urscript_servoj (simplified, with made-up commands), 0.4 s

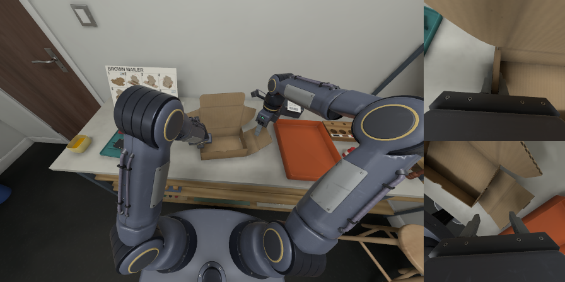R joints 2 29 12 83 -24 74 -34, 506 -210 158, -2 4 -100, 77 -64 -4, 66. L joints -46 46 -32 110 -48 14 75, 517 85 26, 49 7 -87, 15 -99 0, 9. Torso joints 422. Base. Camera 47 2 649, 61 3 -79, 4 -100 0
right: servoj([0.0301, 0.5041, 0.2040, 1.4492, -0.4210, 1.2937, -0.5851])
right: rq_move(101)
left: servoj([-0.7991, 0.8046, -0.5573, 1.9277, -0.8448, 0.2478, 1.3085])
left: rq_move(234)
set_torso([0.422])
set_base([0.000, 0.000, 0.0000])

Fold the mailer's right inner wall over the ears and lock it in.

right: servoj([0.1355, 0.5384, 0.1203, 1.3084, -0.3641, 1.3180, -0.3051])
left: servoj([-0.8202, 0.8178, -0.5824, 1.9334, -0.8521, 0.2295, 1.3292])
left: rq_move(239)
set_base([0.000, 0.000, 0.0001])
